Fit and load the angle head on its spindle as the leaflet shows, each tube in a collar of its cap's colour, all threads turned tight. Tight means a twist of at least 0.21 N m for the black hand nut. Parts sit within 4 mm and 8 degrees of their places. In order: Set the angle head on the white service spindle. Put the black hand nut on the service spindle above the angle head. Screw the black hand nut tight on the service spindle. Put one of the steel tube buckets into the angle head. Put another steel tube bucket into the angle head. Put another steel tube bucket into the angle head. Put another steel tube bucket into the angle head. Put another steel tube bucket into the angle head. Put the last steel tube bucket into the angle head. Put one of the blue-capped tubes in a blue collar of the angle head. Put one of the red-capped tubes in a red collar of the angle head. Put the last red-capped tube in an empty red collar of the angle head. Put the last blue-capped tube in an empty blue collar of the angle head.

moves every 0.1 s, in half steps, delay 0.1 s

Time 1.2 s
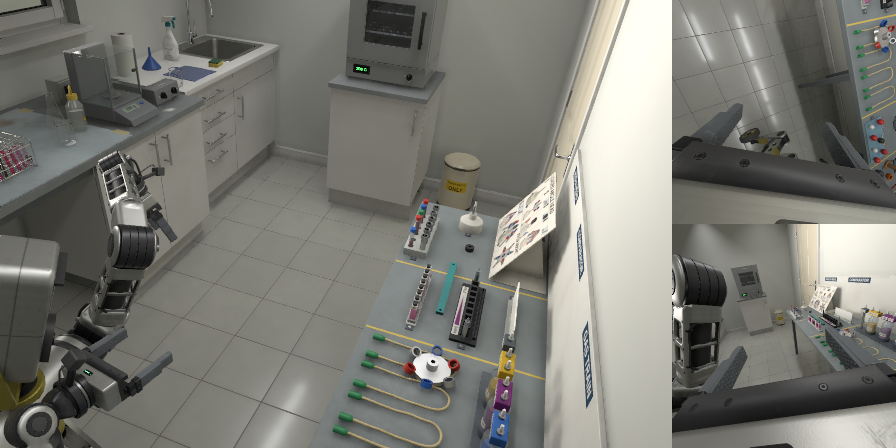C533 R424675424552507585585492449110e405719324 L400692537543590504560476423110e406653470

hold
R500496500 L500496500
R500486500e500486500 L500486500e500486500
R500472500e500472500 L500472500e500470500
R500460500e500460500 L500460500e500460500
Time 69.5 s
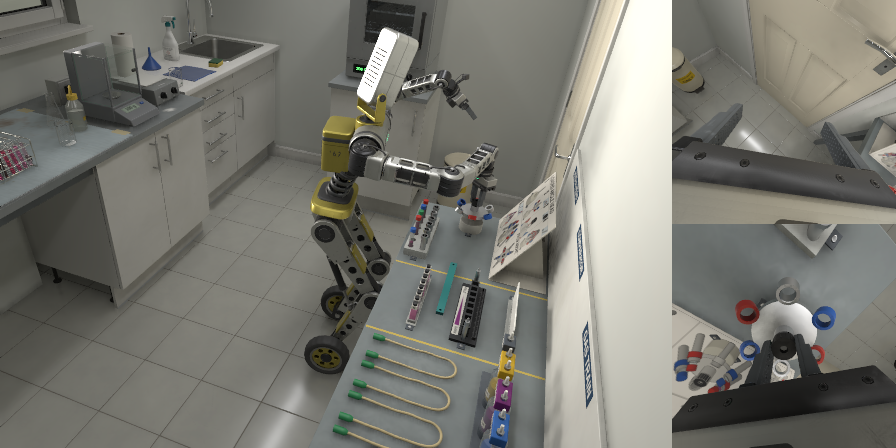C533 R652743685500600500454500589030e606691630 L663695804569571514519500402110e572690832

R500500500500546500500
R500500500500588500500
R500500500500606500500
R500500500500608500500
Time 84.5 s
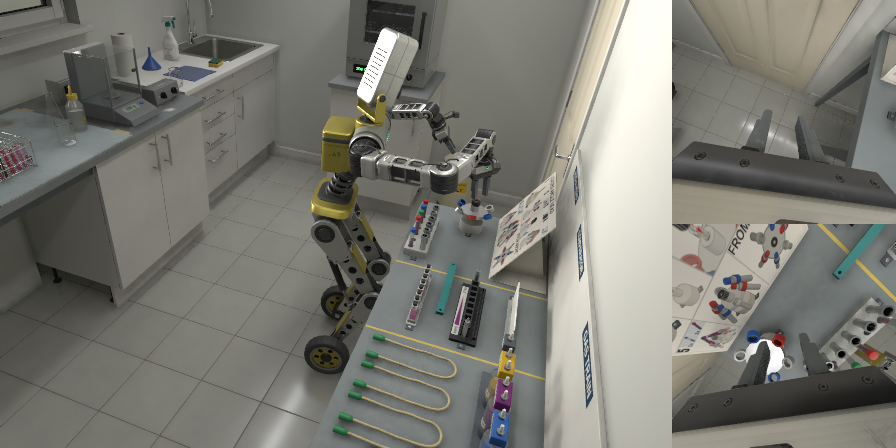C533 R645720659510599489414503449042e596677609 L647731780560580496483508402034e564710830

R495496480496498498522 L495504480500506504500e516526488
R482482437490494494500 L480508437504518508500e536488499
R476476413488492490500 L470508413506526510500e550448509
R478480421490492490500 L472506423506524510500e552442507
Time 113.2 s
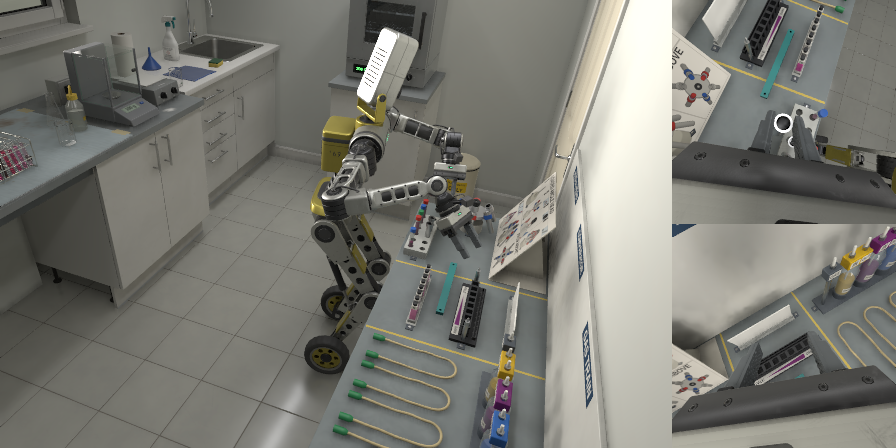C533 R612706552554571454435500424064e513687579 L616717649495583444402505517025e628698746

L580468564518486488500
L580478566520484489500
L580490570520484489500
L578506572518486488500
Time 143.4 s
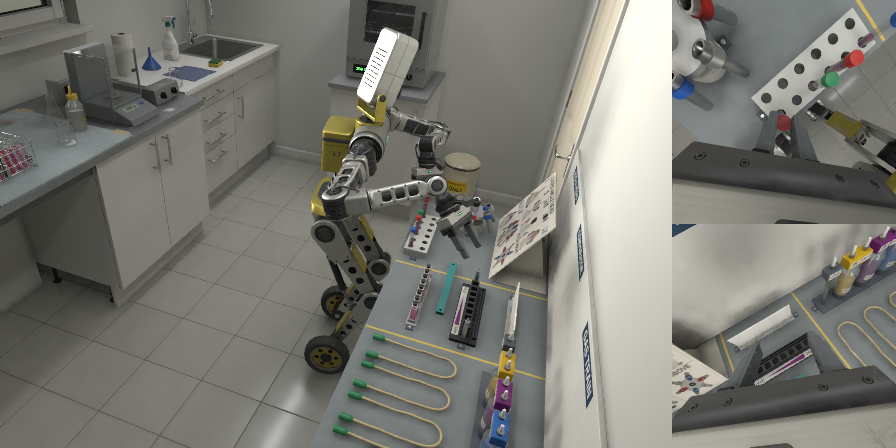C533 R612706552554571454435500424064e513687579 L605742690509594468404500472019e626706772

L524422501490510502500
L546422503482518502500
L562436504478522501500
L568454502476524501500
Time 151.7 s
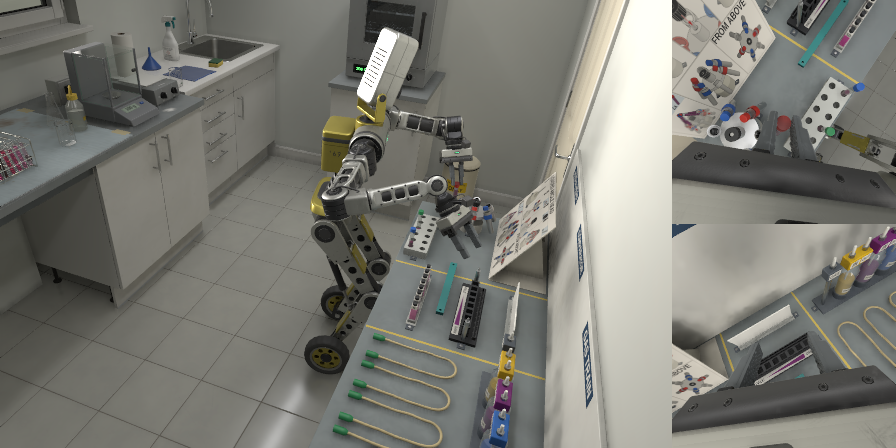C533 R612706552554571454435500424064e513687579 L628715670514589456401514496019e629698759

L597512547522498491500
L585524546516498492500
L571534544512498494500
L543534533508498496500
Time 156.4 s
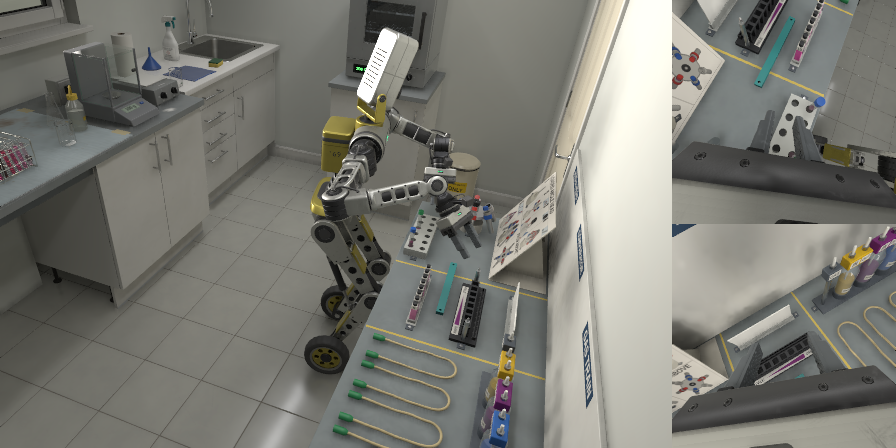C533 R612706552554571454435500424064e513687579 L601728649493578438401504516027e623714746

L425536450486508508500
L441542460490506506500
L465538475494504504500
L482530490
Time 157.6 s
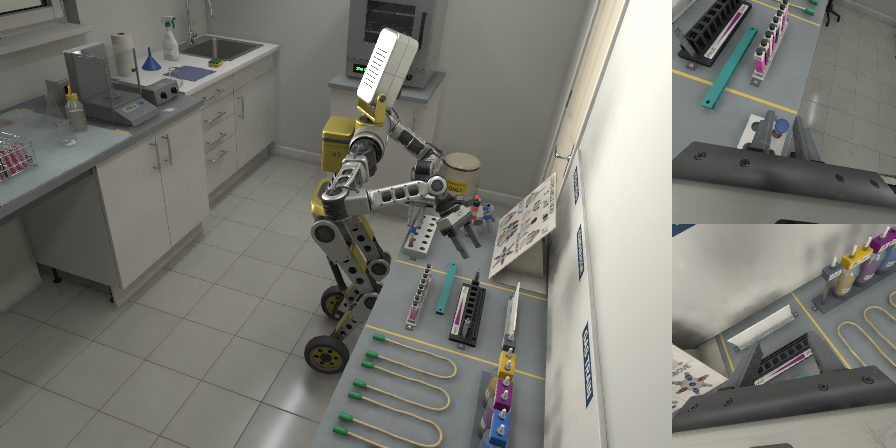C533 R612706552554571454435500424064e513687579 L585744638484571431403500523027e616726741

L500516500
hold
hold
L500500500500498500488
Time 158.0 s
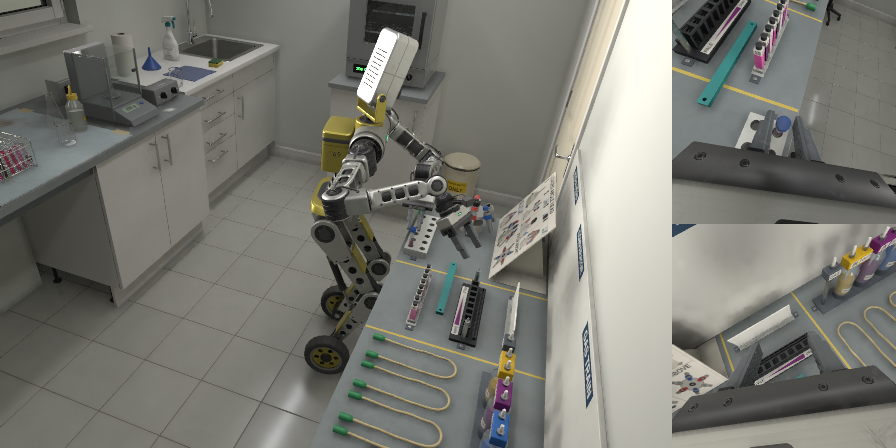C533 R612706552554571454435500424064e513687579 L585746638484571431403500523027e616726742

hold
hold
hold
L500498500
L500486500
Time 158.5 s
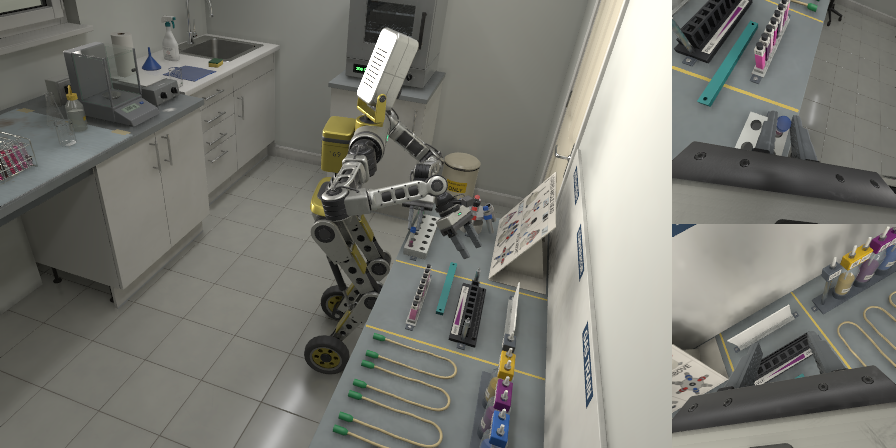C533 R612706552554571454435500424064e513687579 L585746638485571431402500522019e615727742

L500466500
L504442502
L514426506502498502500
L541430523508494504500
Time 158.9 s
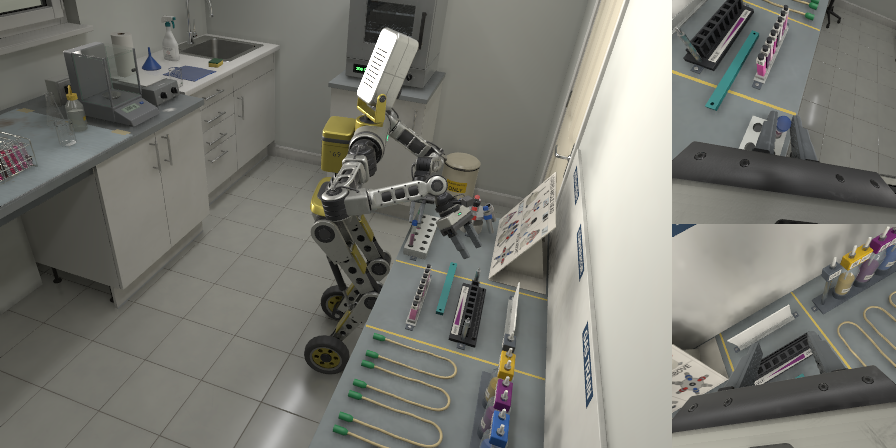C533 R612706552554571454435500424064e513687579 L586736638485571431402500522019e617723740

L569442540512488506500
L585454548516484508500
L591462550518482508500
L593470550520482509500e517468530
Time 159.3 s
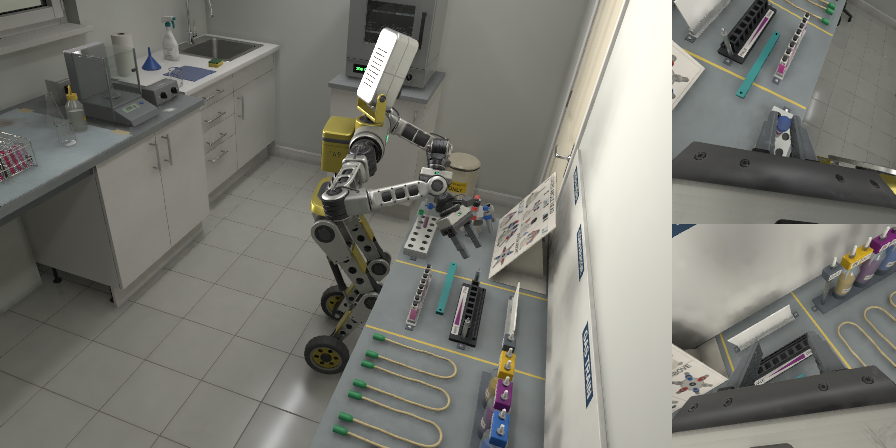C533 R612706552554571454435500424064e513687579 L601724647487576437401493512019e623714744

L593474552522480509500
L593478552522480509500
L595482555520478509500
L595486557520478511500
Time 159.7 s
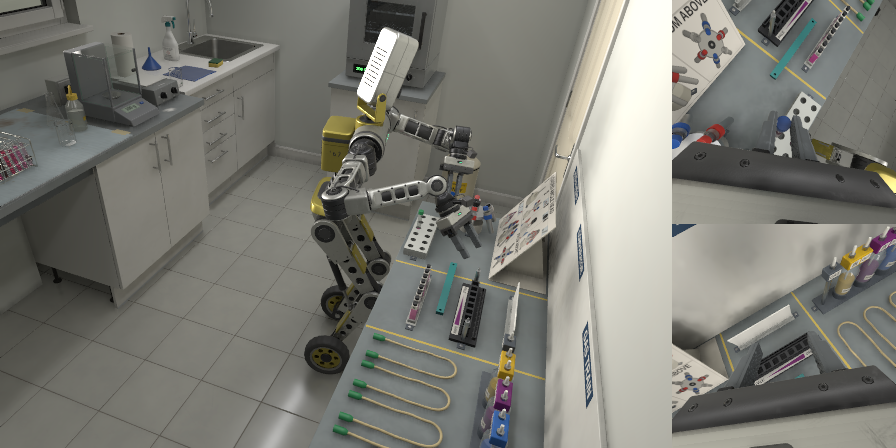C533 R612706552554571454435500424064e513687579 L622718659490585448401485495019e627706750

L592490558520480511500
L590496562520482509500
L586502564518484506500
L572512566514486504500
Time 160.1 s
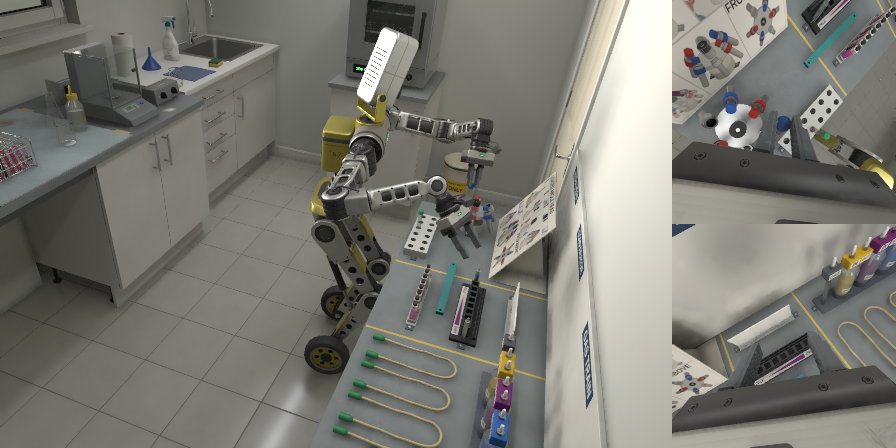C533 R612706552554571454435500424064e513687579 L642716672490591459405480478019e629699756

L556524562510490504500
L531528545506494502500
L507526524504496500500
L498516510502498500500
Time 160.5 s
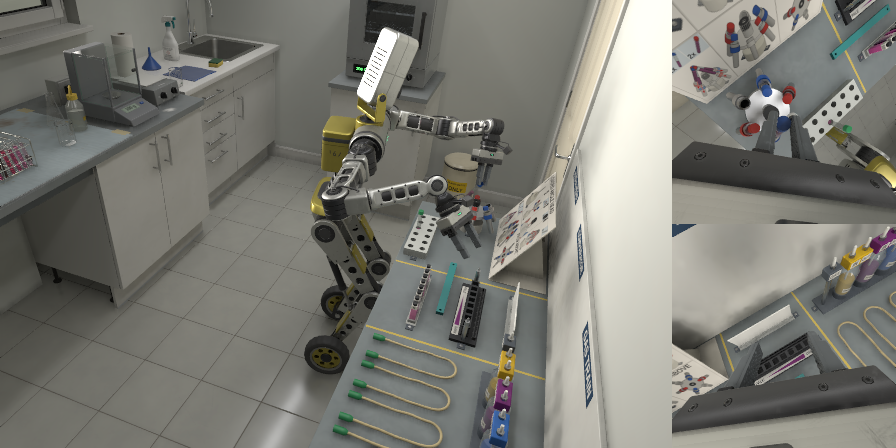C533 R612706552554571454435500424064e513687579 L652721684490593465407479470019e629698762

hold
hold
hold
L498504498
L498508500502500500500
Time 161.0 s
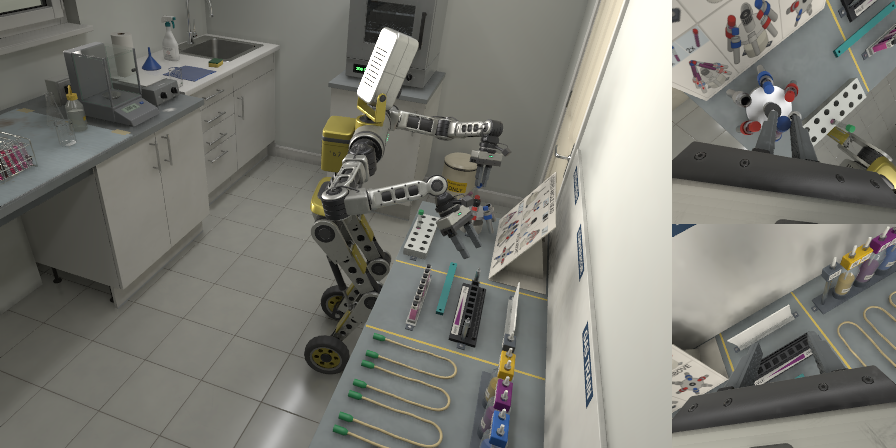C533 R612706552554571454435500424064e513687579 L652723684490593465407479470019e629699764

L496512502
L494516506
L492526512
L488536516
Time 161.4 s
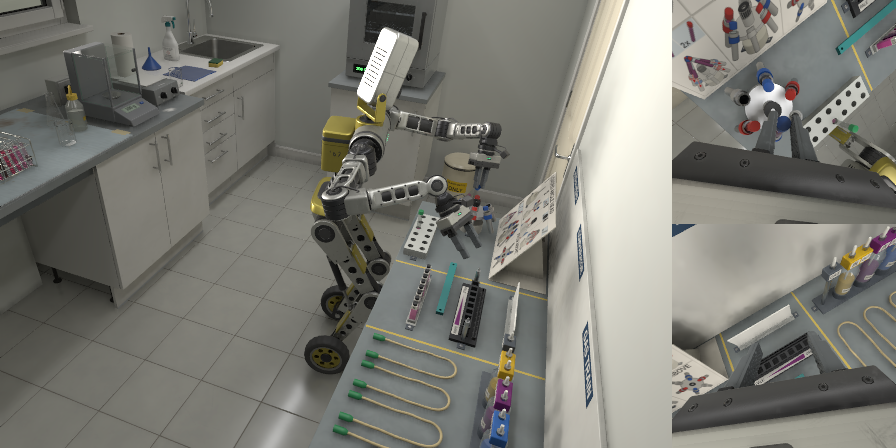C533 R612706552554571454435500424064e513687579 L651726685491594466407480470019e628701764

L483544520
L481548522e487536528
L481546522e485536528
L483542520
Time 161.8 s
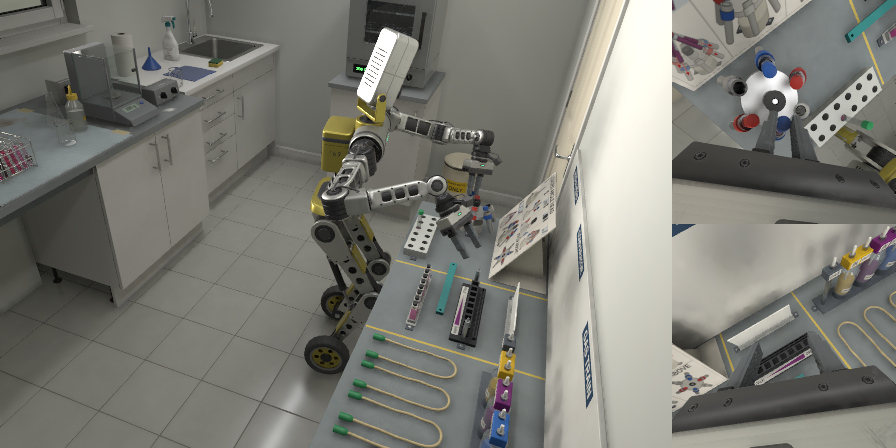C533 R612706552554571454435500424064e513687579 L647736690491594466407480470019e626707770

L488532516
L494522510
L498510504
hold
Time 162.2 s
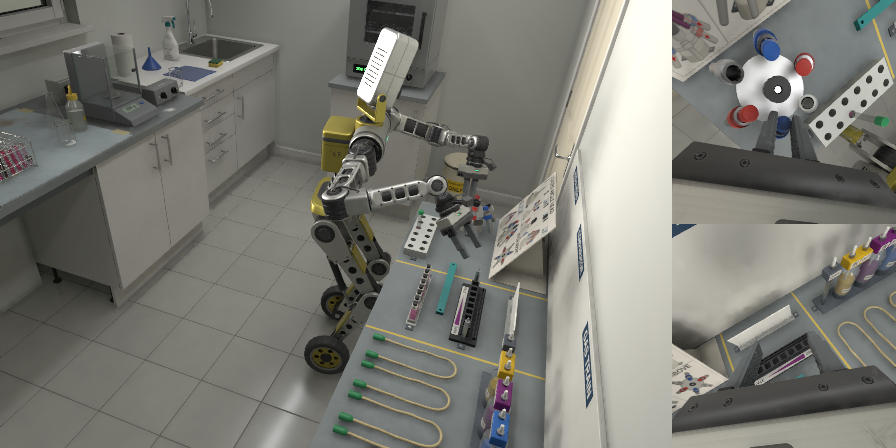C533 R612706552554571454435500424064e513687579 L645742692490593466407479470019e624712775

hold
L500500500500500500510
L500500500500500500508
hold
hold
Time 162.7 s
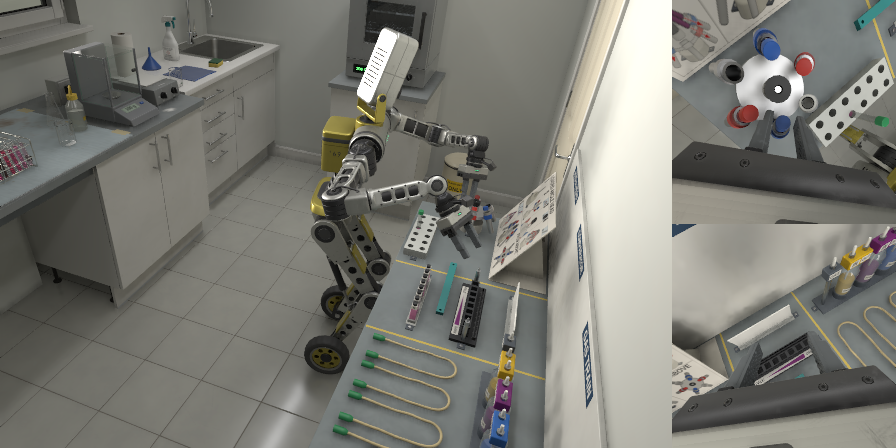C533 R612706552554571454435500424064e513687579 L645742692490593466407479470027e624712775

L502494498
L506482492
L510466486498498498500
L515450480494492492500
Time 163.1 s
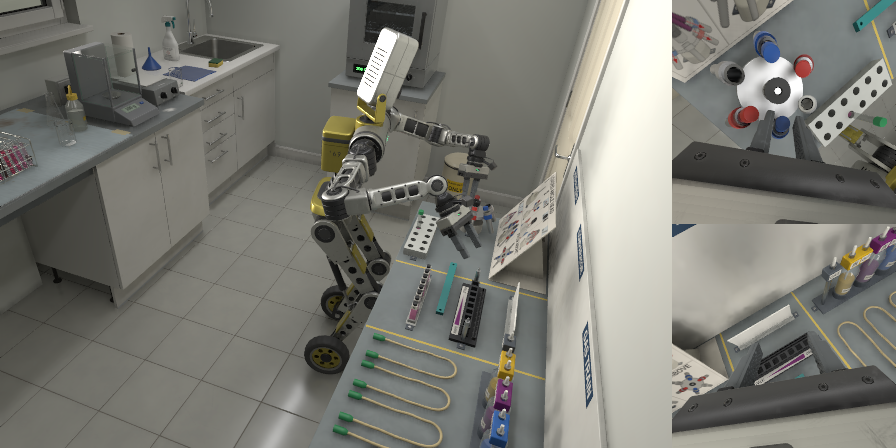C533 R612706552554571454435500424064e513687579 L646739691491593466407480469027e625710773

L512444484490484486540
L506448494486480482540
L498456506485478480532
L492462514485476478500
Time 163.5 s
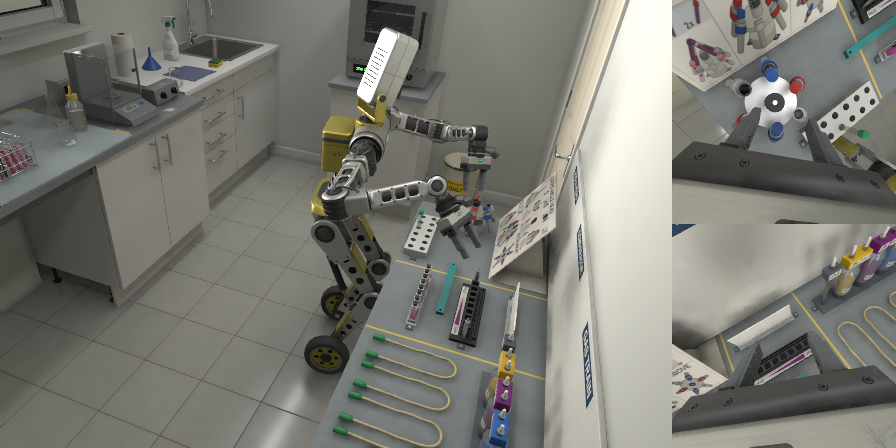C533 R612706552554571454435500424064e513687579 L648729689503591459409486461067e625707774

L488466518485476478500
L483470522485476480500
L479472525485478480500
L475474529487480480500
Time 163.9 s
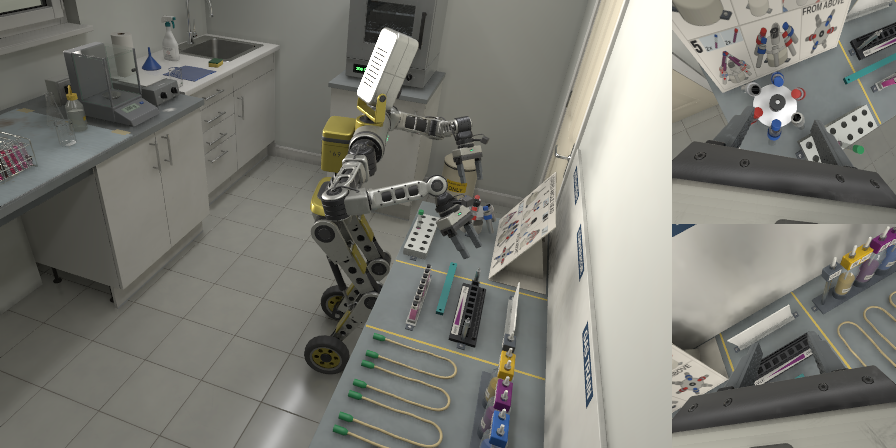C533 R612706552554571454435500424064e513687579 L645721693527583451416495446079e623708783

L477478527488484486500
L481484522492490492500
L490490514498494496500
L496496506500498498500
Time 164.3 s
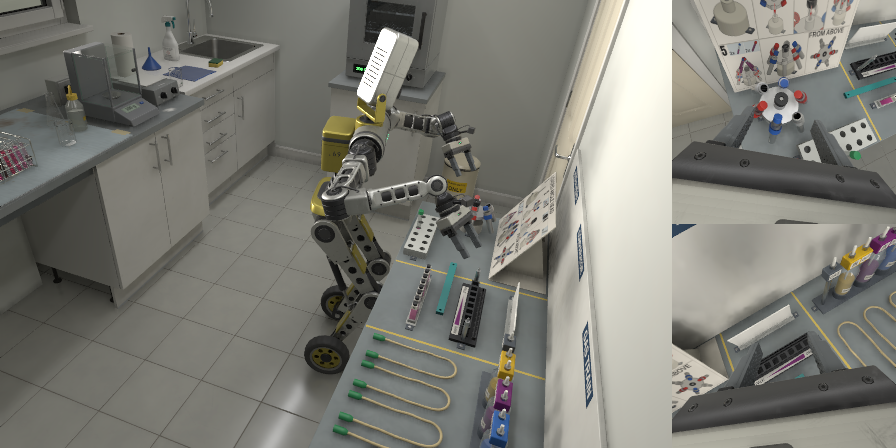C533 R612706552554571454435500424064e513687579 L641716698542575448423499436079e619708791

hold
hold
hold
hold
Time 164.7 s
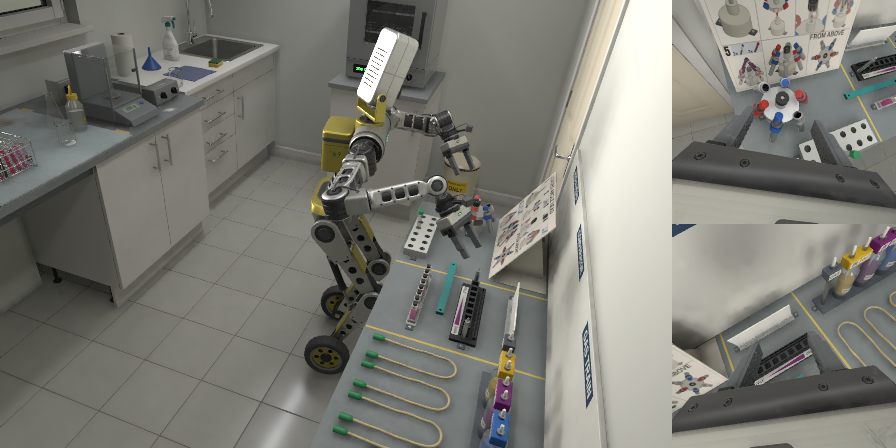C533 R612706552554571454435500424064e513687579 L640716699543574449424500435079e619708791

hold
hold
hold
hold
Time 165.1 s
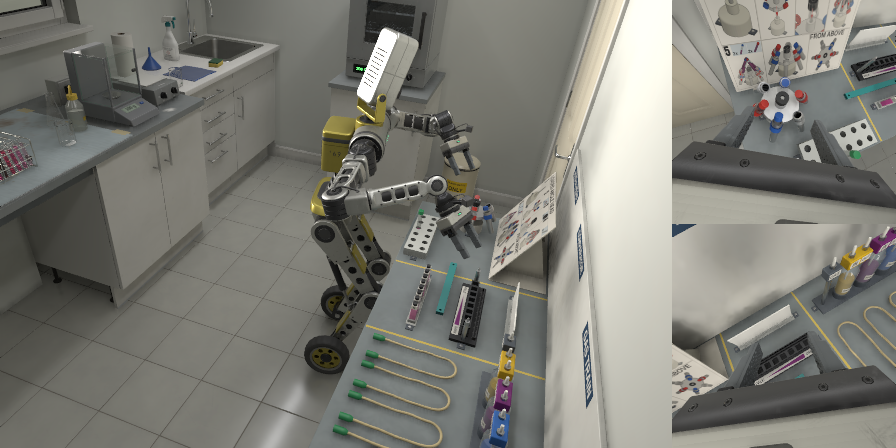C533 R612706552554571454435500424064e513687579 L640716699543574449424500436079e619708791

hold
hold
hold
hold
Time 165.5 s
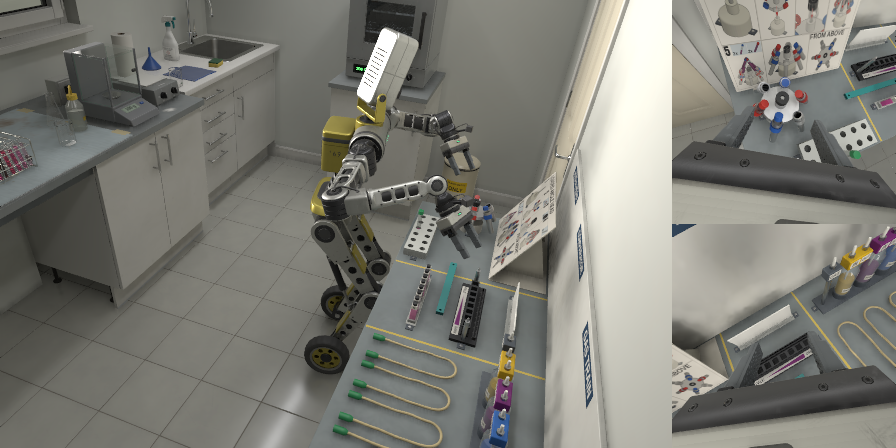C533 R612706552554571454435500424064e513687579 L640716699543574449424500436079e619708791

done
